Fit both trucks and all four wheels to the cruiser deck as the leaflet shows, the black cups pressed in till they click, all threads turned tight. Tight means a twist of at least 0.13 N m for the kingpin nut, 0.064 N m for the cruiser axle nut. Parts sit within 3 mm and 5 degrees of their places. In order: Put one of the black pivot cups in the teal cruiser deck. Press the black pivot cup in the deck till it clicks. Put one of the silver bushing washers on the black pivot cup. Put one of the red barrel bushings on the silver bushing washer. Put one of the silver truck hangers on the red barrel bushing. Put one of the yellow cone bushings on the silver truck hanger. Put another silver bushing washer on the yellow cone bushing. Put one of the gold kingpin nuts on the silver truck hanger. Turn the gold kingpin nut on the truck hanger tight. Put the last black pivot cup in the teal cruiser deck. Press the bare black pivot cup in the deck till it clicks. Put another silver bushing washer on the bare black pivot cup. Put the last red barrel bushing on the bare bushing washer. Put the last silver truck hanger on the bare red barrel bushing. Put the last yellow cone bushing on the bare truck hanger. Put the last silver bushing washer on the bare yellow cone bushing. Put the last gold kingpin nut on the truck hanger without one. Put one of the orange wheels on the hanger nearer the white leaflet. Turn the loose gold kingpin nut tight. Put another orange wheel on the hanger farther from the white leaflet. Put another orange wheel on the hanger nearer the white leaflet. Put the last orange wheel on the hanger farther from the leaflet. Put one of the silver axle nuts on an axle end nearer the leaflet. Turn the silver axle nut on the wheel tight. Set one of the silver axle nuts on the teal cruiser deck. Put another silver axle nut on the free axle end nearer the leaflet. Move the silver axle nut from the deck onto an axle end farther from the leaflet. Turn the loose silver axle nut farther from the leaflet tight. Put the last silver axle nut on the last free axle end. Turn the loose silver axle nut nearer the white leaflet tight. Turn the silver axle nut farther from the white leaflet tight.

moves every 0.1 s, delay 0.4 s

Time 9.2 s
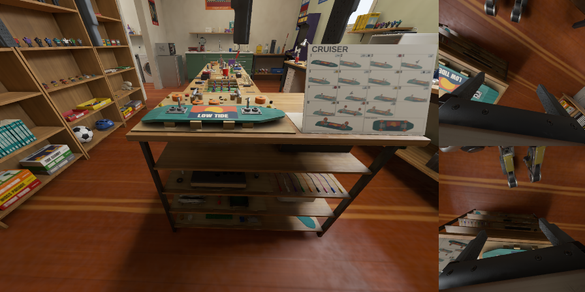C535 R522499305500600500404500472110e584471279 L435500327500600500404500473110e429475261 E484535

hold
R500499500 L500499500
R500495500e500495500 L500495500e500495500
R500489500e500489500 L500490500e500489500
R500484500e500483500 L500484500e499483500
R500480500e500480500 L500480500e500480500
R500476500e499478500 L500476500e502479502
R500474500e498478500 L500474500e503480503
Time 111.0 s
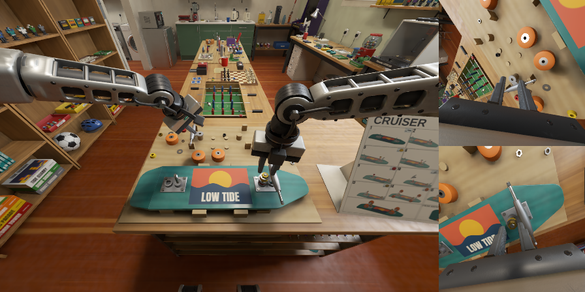C545 R536589316500600500598500478025e602515293 L484585363529584545437553443026e411516300 E500545

L527521526480463471500
L526521524480465471500
L520518519484472477500
L513513513488481485500
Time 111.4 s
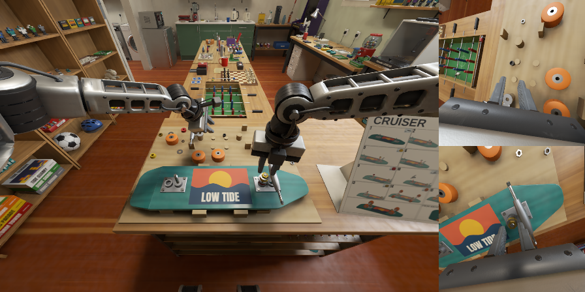C545 R536589316500600500598500478025e602515293 L498594375541580545513544411026e424532307 E500545

L506506507494490492500
hold
hold
L499500500
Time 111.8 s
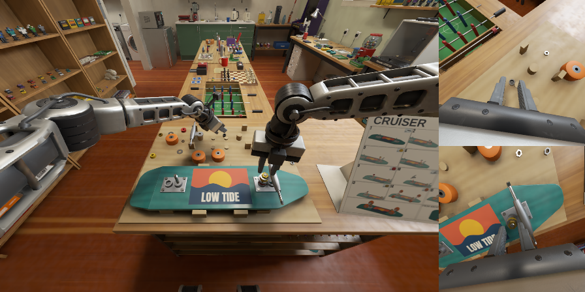C545 R536589316500600500598500478025e602515293 L508603384549575544563505422026e435543308 E500545

L500501500
L501507500
L502513499
L502515499
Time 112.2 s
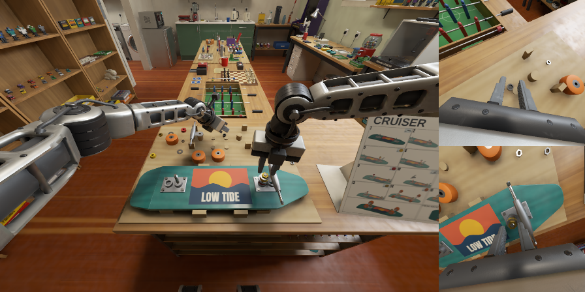C545 R536589316500600500598500478025e602515293 L509604385550574545567500426026e436543308 E500545

L501514500
L501510500
L500506500
L500503500
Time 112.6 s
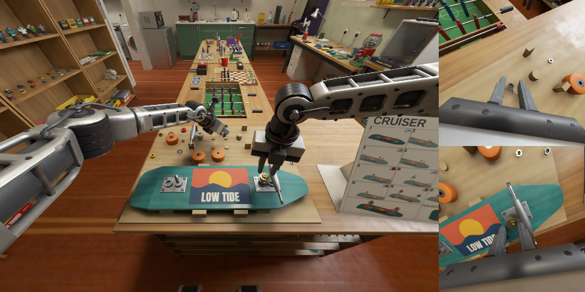C545 R536589316500600500598500478025e602515293 L509607385550574545567500426026e437545308 E500545

L500501500
hold
hold
L500500500500500500474
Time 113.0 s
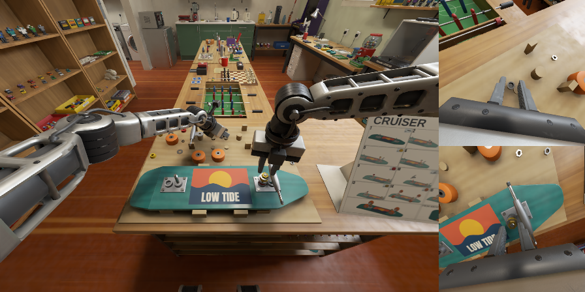C545 R536589316500600500598500478025e602515293 L509611385550574545567500426026e438548308 E500545

hold
hold
hold
hold
hold
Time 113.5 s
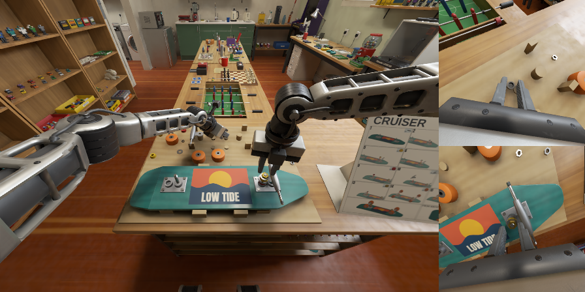C545 R536589316500600500598500478025e602515293 L510611385550574545567500426015e438548308 E500545

L500494500
L498489498500501500500
L491486487499509503500
L482487472498518506500
L474487459497525507500
L468487451496531508500
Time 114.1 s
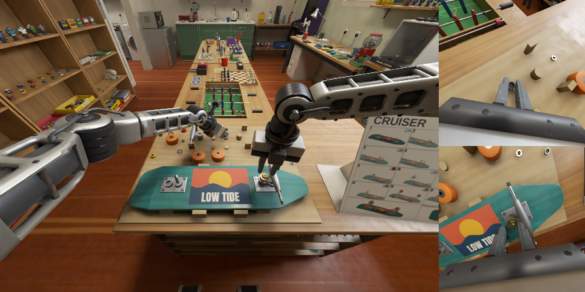C545 R536589316500600500598500478025e602515293 L509610385550574545567500426015e438548308 E500545

L466488447496534507500
L465489445496535505500e463492485
L465491445497535502500
L464491445497535500500
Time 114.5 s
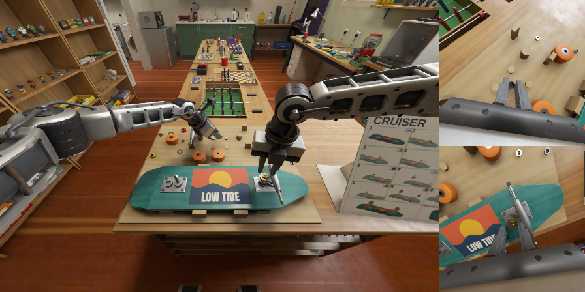C545 R536589316500600500598500478025e602515293 L501604372553580528543503410015e426543306 E500545

L464492445496535498500
L464493445496535496500
L463494445496535494500
L464495446495533492500
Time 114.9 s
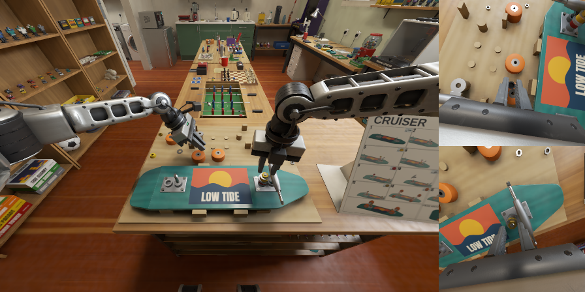C545 R536589316500600500598500478025e602515293 L485599349555584497493501400015e409540299 E500545

L471497457495526493500
L480500471497518494500
L490501485498510497500
L497500495499503499500
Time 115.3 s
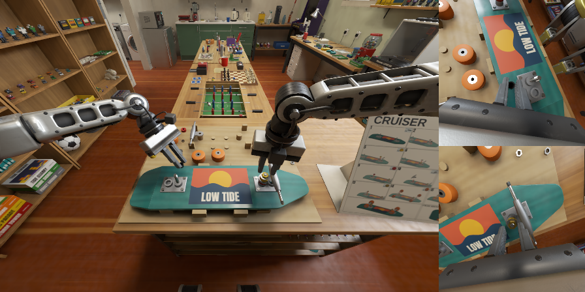C545 R536589316500600500598500478025e602515293 L469596325550579466446499416015e397541291 E500545

L500500499
hold
hold
hold
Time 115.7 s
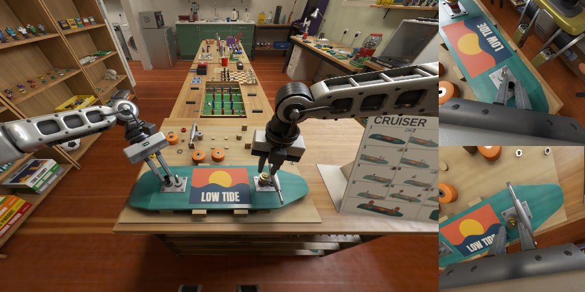C545 R536589316500600500598500478025e602515293 L462596315546574452428500430015e392542285 E500545

L501506500
L501511499500501500500
L500510499500507500500e507501507
L499505500500513500500
L499503500500516500500
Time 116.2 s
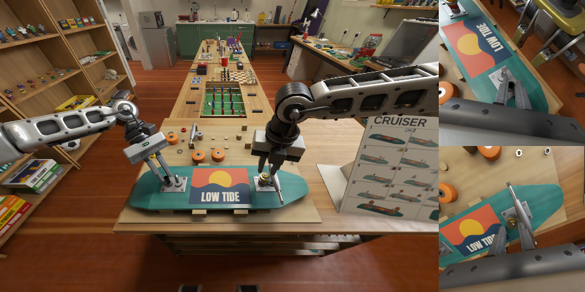C545 R536589316500600500598500478025e602515293 L462596315547574452428500430015e392542285 E500545

L499503500500515501500
L500502500501509501500
hold
hold
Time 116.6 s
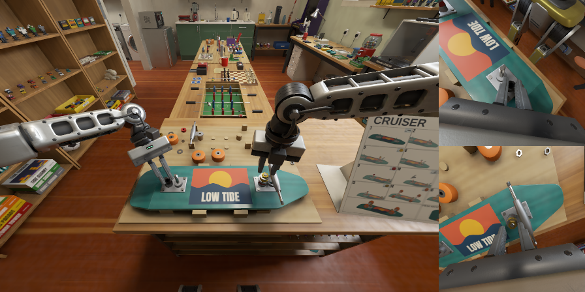C545 R536589316500600500598500478025e602515293 L462600314540574446420500440015e395544288 E500545

L500502500500500499500
L500503500
hold
L500501500500500500510
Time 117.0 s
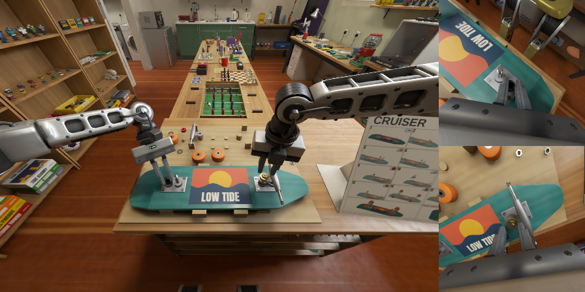C545 R536589316500600500598500478025e602515293 L462600314533575443414500450015e399544291 E500545

L500501500500500500506
L500500500
L500495500
L501492499502500502500
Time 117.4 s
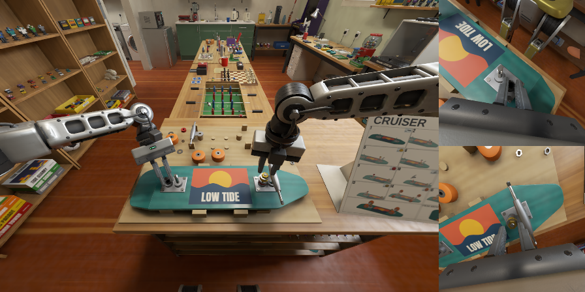C545 R536589316500600500598500478025e602515294 L462601314534574442413500450017e399544291 E500545

L500494501512500507500
L499500501522500513500
L499502501527500516500
L499502502528500516500
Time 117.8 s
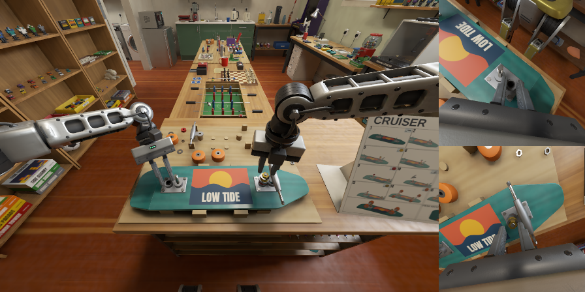C545 R536589316500600500598500478025e602515293 L462600314534575443413500450021e399544291 E500545

L499501503528500515500
L498500503526500514479e501486502
L499499502516500509500
hold
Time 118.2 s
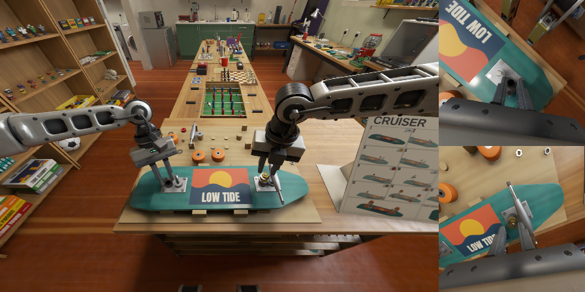C545 R536589316500600500598500478025e602515294 L462600315517594470413500450021e395538289 E500545

hold
L500502500500500500500
L500507500
L500512500
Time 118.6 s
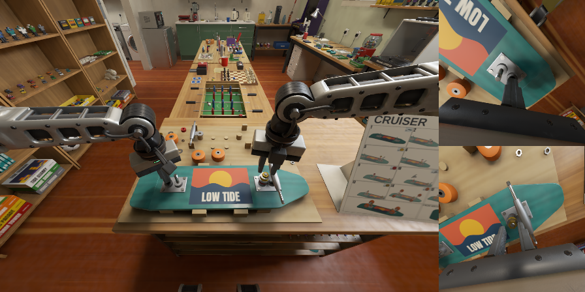C545 R536588316500600500598500478025e602514293 L461599315501600500413501450000e394533289 E500545

L500512500
L500513499
L500515499
L500516499
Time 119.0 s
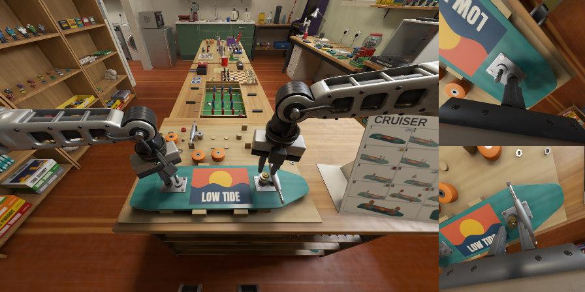C545 R536588316500600500598500478025e602514293 L461601315500600500413500450000e395533289 E500545

L500516499
hold
hold
L500507499
L500497499
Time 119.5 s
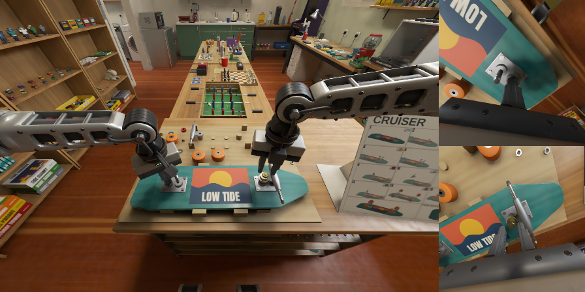C545 R536589316500600500598500478025e602514294 L461602316500600501413501450000e395534290 E500545

L500484499
L500474502500500500535
L500481515500502500500
L499494530500505500500
L498503542500508500500
L498508548500510500500
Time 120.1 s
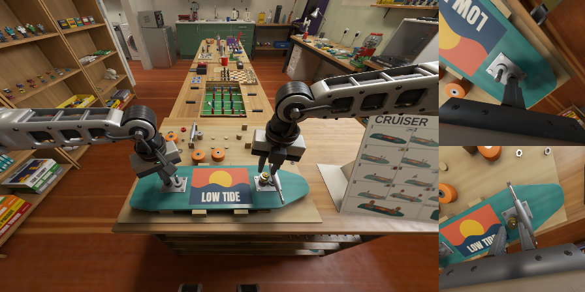C545 R536588316500600500598500478025e602514293 L461598315500600500413500450000e394533289 E500545

L498512551500511500500
L498516551501510500500
L498519550501510500500
L498521547501510500500
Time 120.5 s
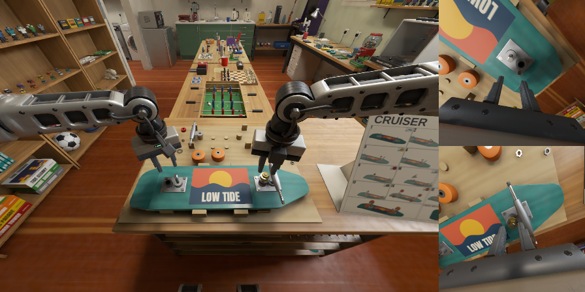C545 R536588316500600500598500478025e602514293 L461595329500600500409500458035e400532294 E500545

L499519536501508500500
L499515524501506501500
L499508512
L500503504
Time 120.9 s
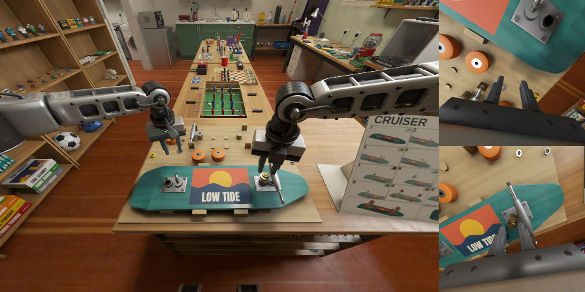C545 R536588316500600500598500478025e602514293 L460601348500600499404500470035e408535299 E500545

hold
hold
L500508500
L500515500
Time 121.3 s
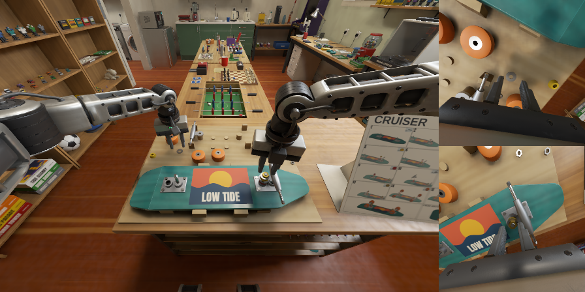C545 R536588316500600500598500478025e602514293 L459607360500600500402500479035e416539303 E500545

L501516500
L501512500
L501509500
L500506500
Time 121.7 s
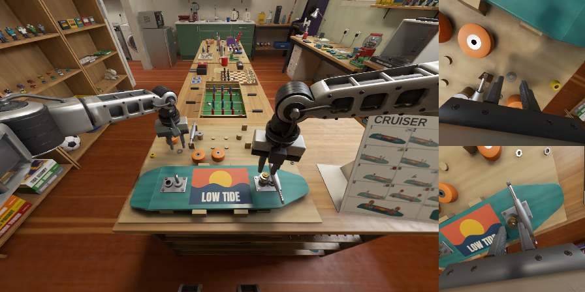C545 R536588316500600500598500478025e602514293 L459609360500600500402500479035e417539304 E500545

hold
L500502500500500500486
hold
hold
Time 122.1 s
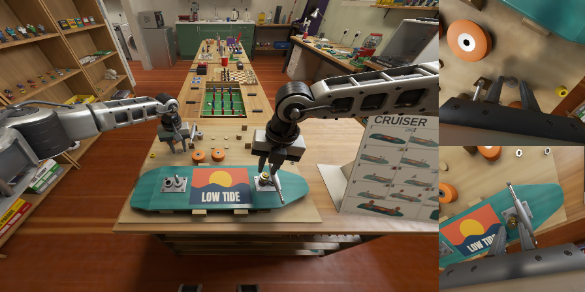C545 R536588316500600500598500478025e602514293 L460614360500600500402500479035e418542304 E500545

hold
hold
hold
L499496500
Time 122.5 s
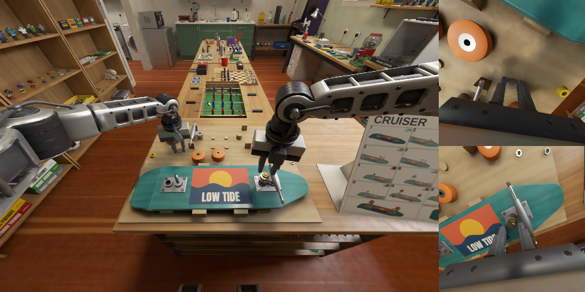C545 R536588316500600500598500478025e602514293 L460614360500600500402500479024e418542304 E500545

L499489498500501500500
L502477491500504500500e491486498
L504469480500508500500e484481495
L507464468500514500500e478478491
L508463457499519500500
L510464451499522500500
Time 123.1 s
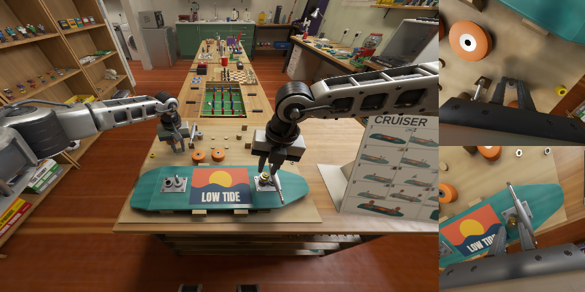C545 R536589316500600500598500478025e602514293 L460611359500600500402500480024e416539303 E500545

L511469447500522500500
L511477443500522500500
L511486443499521500500
L509497454499515500500
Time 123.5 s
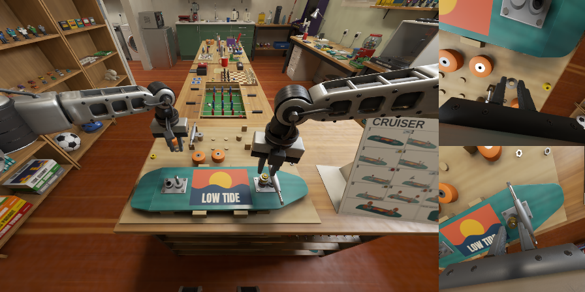C545 R536590316500600500598500478025e602515294 L463599347500600500400500499024e408534300 E500545

L506504469499508500500
L504505484499504500500
hold
L500501500499500500500
